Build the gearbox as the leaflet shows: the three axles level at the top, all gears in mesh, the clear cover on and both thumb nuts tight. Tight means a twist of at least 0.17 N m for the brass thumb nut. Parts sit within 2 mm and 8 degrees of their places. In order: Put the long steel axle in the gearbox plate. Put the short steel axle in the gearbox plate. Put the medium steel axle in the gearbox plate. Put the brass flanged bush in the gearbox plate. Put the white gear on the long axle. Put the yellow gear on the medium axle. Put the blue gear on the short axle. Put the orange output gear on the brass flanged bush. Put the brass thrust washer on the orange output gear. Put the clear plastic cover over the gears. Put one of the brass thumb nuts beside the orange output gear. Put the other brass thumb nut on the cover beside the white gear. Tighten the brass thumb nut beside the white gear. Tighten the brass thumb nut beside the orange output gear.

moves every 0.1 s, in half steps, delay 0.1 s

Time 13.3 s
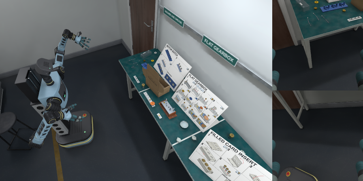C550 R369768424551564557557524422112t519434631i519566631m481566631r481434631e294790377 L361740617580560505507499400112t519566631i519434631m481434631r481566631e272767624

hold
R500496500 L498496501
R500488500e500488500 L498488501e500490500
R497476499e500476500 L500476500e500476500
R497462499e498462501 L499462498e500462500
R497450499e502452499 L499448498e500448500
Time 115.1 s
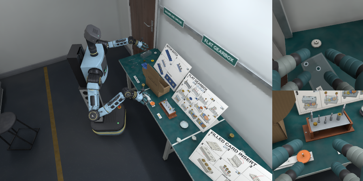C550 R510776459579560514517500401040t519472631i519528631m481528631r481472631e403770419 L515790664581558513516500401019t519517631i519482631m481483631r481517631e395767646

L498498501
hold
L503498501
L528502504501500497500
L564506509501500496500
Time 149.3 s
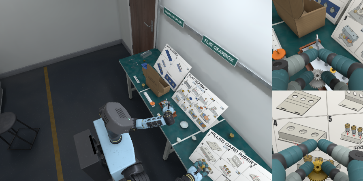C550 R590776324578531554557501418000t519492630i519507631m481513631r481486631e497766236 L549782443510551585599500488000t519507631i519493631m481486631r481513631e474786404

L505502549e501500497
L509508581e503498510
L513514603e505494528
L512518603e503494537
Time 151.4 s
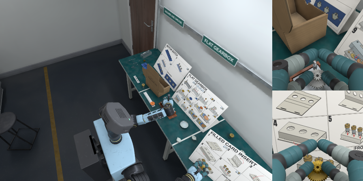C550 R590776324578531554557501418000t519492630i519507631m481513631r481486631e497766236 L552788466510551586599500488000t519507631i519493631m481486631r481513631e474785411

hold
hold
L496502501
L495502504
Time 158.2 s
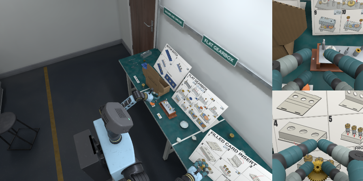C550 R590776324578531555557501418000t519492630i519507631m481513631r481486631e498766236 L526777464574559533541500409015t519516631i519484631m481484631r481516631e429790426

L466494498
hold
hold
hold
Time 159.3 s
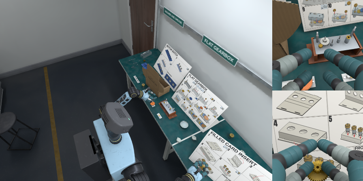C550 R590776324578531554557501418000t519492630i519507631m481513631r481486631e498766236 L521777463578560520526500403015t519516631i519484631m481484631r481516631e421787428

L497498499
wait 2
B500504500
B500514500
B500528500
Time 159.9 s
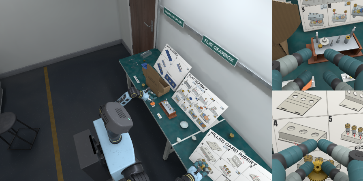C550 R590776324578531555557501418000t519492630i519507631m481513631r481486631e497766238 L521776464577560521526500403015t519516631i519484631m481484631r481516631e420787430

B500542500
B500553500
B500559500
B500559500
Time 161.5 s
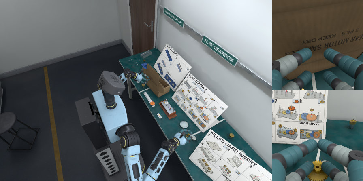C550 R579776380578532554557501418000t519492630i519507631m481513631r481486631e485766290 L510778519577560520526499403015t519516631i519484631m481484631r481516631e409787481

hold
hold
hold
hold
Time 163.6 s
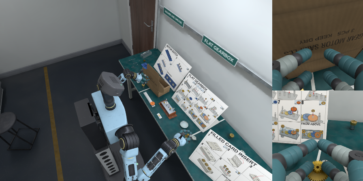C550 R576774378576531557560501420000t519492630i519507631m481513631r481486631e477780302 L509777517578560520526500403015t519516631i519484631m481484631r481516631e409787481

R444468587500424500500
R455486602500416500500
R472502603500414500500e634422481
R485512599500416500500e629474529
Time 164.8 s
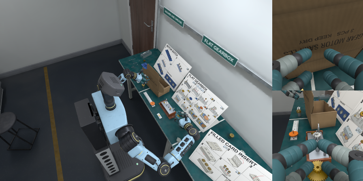C550 R567777423467530589594500535000t519492630i519507631m481513631r481486631e525771327 L509776516577560521526500403015t519516631i519484631m481484631r481516631e409788481

R521518567497460497500
R510510537497478497500
hold
R500502500
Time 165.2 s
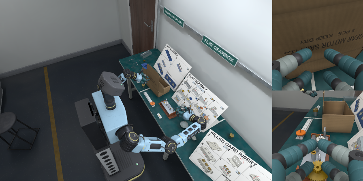C550 R571781436443530577580500559000t519492630i519507631m481513631r481486631e536760354 L509777517578560521526500403015t519516631i519484631m481484631r481516631e408788481

hold
hold
hold
hold
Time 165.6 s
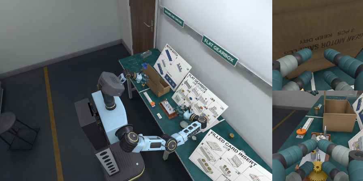C550 R571782436443531576580500560000t519492630i519507631m481513631r481486631e536759356 L509777517578560520526500403015t519516631i519484631m481484631r481516631e408788481

R479490521
R458482547
R430482583
R410492608498502501500
R407510611
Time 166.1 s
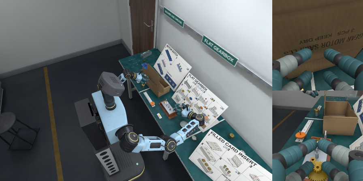C550 R566780442443532576580500560000t519492630i519507631m481513631r481486631e535761356 L509776517578560520526500403015t519516631i519484631m481484631r481516631e408788481

R418528599
R443540566
R467542536
R485532513
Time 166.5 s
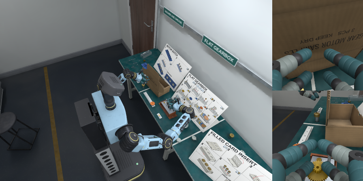C550 R553783458443532576580501560000t519492630i519507631m481513631r481486631e530766362 L509777517578560520526500403015t519516631i519484631m481484631r481516631e409788481

hold
R496506499499500498500
hold
hold
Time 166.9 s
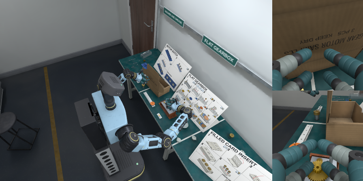C550 R552787460443532576580501560000t519492630i519507631m481513631r481486631e529767363 L509776517578560520526500403015t519516631i519484631m481484631r481516631e409788481

hold
R499500498504500499500
R497502499506498498500
R497504499
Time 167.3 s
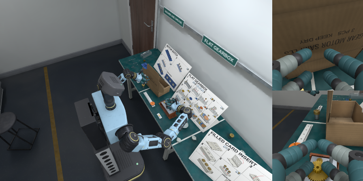C550 R552787460444532576580500560000t519492630i519507631m481513631r481486631e529767363 L509777517578560520526500403015t519516631i519484631m481484631r481516631e409788481

R497506499
R497506497
hold
hold
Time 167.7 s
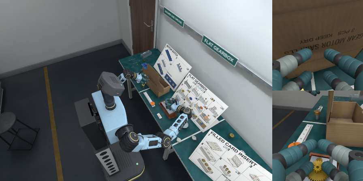C550 R551788460443531576580498560000t519492630i519507631m481513631r481486631e529767364 L509777517578560520526500403015t519516631i519484631m481484631r481516631e409788481

hold
R499500498
hold
hold
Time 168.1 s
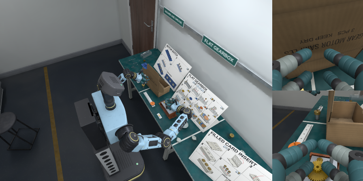C550 R551788460443531576580498560000t519492630i519507631m481513631r481486631e528768364 L509776517578560520526500403015t519516631i519484631m481484631r481516631e409788481

hold
R499494498
R499490498
hold
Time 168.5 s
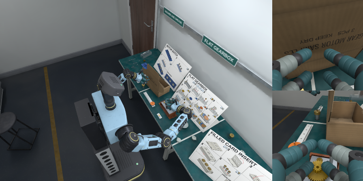C550 R551788460443531576580498560000t519492630i519507631m481513631r481486631e529768364 L509777517578560520526500403015t519516631i519484631m481484631r481516631e409788481

hold
hold
hold
hold
R499500496505500503500
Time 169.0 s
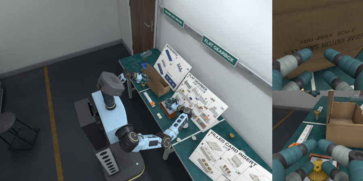C550 R552787460443531576580498560000t519492630i519507631m481513631r481486631e529767363 L509776517578560520526500403015t519516631i519484631m481484631r481516631e409788481

R498502494508500506500
R498504494508500506500
R498506494
R499506496
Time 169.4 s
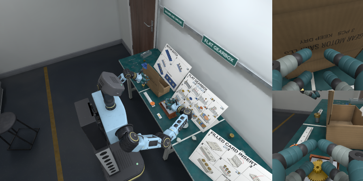C550 R552787459442527577580498560000t519492630i519507631m481513631r481486631e528768364 L509776517578560520526500403015t519516631i519484631m481484631r481516631e409788481

hold
hold
hold
hold
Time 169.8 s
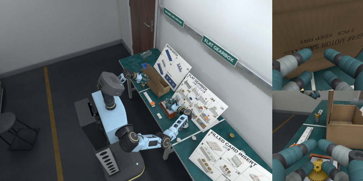C550 R552788459442526577580498560000t519492630i519507631m481513631r481486631e528768364 L509777517578560520526500403015t519516631i519484631m481484631r481516631e409788481

R499506496
R499510496
R497516497
R497516499
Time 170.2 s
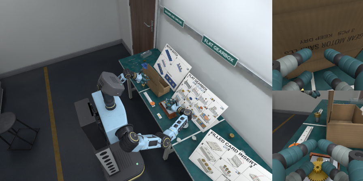C550 R552789459442526577580498560000t519492630i519507631m481513631r481486631e528768364 L509777517578560520526500403015t519516631i519484631m481484631r481516631e409788481

R497512499
hold
hold
hold
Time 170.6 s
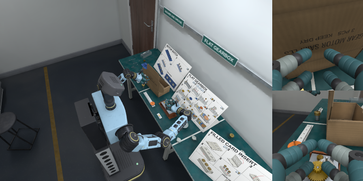C550 R552791459442526577580498560000t519492630i519507631m481513631r481486631e527768365 L509777517578560520526500403015t519516631i519484631m481484631r481516631e409788481

hold
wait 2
R499504498
R499506498
R499506498
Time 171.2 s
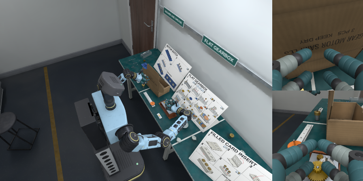C550 R552792459442527577580498560000t519492630i519507631m481513631r481486631e527768365 L509777517578560520526500403015t519516631i519484631m481484631r481516631e409788481

hold
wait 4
Rt500498500i500502500m500498499r500502499
Rt500495501i500505501m500501500r500500499
Rt500493501i500508501m500502500r500498500
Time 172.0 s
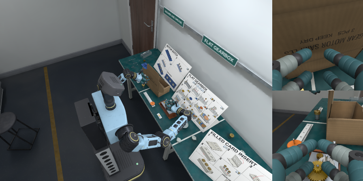C550 R552792459442527577580498560000t519492630i519508631m481513631r481486631e527768365 L509777517578560520526500403015t519516631i519484631m481484631r481516631e409788481

Rm500502500
hold
hold
hold
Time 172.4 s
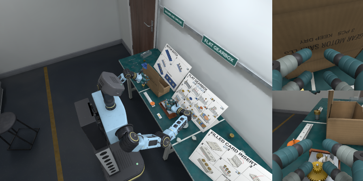C550 R552792459442527577580498560014t519485631i519515632m481515631r481485631e527768365 L509777517578560520526500403015t519516631i519484631m481484631r481516631e409788481

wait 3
R497492497
R497484497e506494494
R497472497
R500460494500502500500
R507450470497512499500
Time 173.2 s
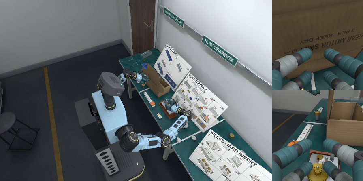C550 R551790459442527577580498560015t519485631i519515632m481515631r481485631e528768363 L509776517578560520526500403015t519516631i519484631m481484631r481516631e408787481

R515446441495526497500
R524450404492544496500
R529458378490558495500
R529468367486568496500
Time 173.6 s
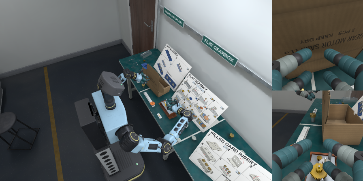C550 R554783453452530583586499551015t519485631i519515632m481515631r481485631e528772352 L509777517578560520526500403015t519516631i519484631m481484631r481516631e408787481

R528474368484574497500e455498317
R527480374485574498500
R527482380485576498500
R527486387485574500500
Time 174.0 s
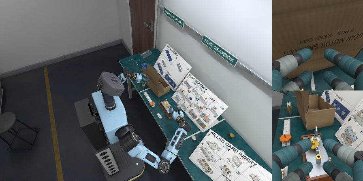C550 R560779433487538591599499514015t519485631i519516632m481515631r481485631e522773323 L509776516578560520525500403015t519516631i519484631m481484631r481516631e408787481

R526486389484574503500
R526486391485574505500
R528488390485576505500
R533488385485576507500e455464439
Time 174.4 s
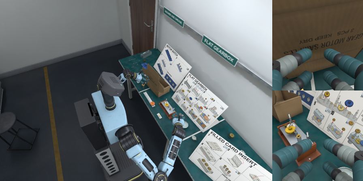C550 R566778415523547585597500474015t519485631i519516632m481515631r481485631e515765303 L509776516578560520526500403015t519516631i519484631m481484631r481516631e409787481

R536490380486576509500
R541492372487576511500
R543494369488572510500
R539496383490562509500
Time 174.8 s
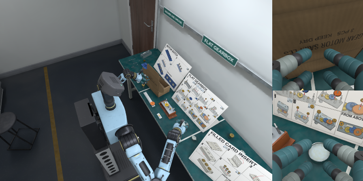C550 R572777397551555567579501439015t519485631i519516632m481515631r481485631e508759294 L509776517578560520526500403015t519516631i519484631m481484631r481516631e409787481

R533498404492546507500
R521500435493530504500
hold
hold
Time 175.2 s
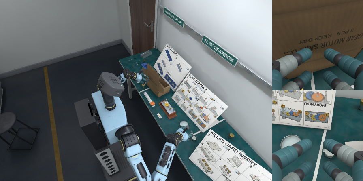C550 R578776381564559549560501420015t519485631i519516632m481515631r481485631e503758290 L509776516578560520526500403015t519516631i519484631m481484631r481516631e409787481

hold
hold
hold
B499499500
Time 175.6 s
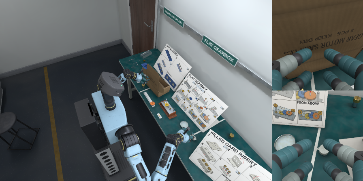C550 R578777379566560546557500418015t519485631i519516632m481515631r481485631e502758290 L509776516578560520526500403015t519516631i519484631m481484631r481516631e409787481

B494493500
B484481500
B475470500
B470466500
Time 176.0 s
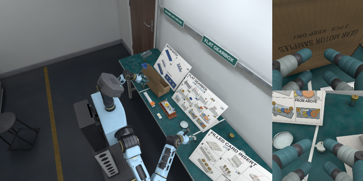C550 R577777374566561545557499418015t519485631i519516632m481515631r481485631e501758286 L508777512578560520526499403015t519516631i519484631m481484631r481516631e407787477

B473469500
B481479500
B493490500
B499492500
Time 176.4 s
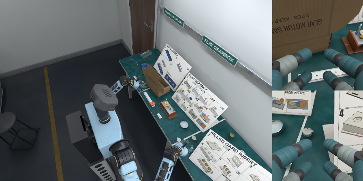C550 R572776356566560546557500418015t519485631i519516632m481515631r481485631e497758270 L503775494578559521526501403015t519516631i519484631m481484631r481516631e403787461

B501483500
B501471500
B500459500
B500450500
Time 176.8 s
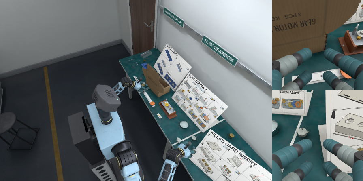C550 R576776351566560545557499418015t519485631i519516632m481515631r481485631e500758264 L507777489578560520526499403015t519516631i519484631m481484631r481516631e406787455

B500443500
B500439500
B500436500
B500435500
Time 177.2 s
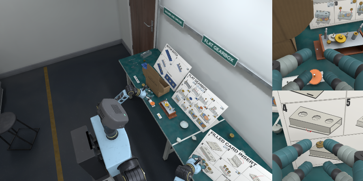C550 R587777328566560545557500418015t519485631i519516632m481515631r481485631e509758242 L517777466578560520526500403015t519516631i519484631m481484631r481516631e416787434

B500436501
B500440501
B500446500
B500453500
